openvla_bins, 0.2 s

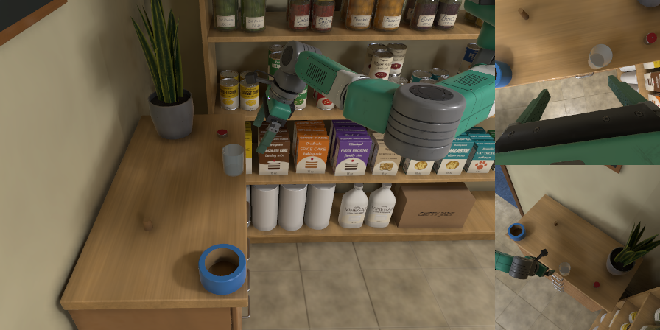R 33 -80 962, -40 71 58, -5 -64 76, 110. Base. Camera 696, -1 -80 -60

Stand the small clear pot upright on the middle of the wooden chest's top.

120 133 154 126 135 156 255 128 128 128
